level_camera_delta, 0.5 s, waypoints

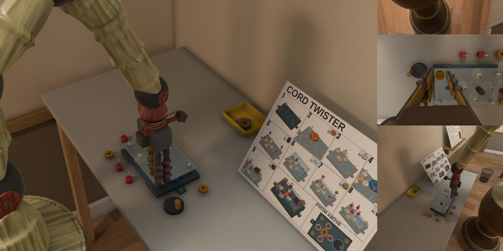R -93 966 965, 1 100 1, -58 0 82, 32. Base. Camera 1034, -1 64 77, 100 1 0

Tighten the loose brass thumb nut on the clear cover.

R501501500500501500468 B500500500
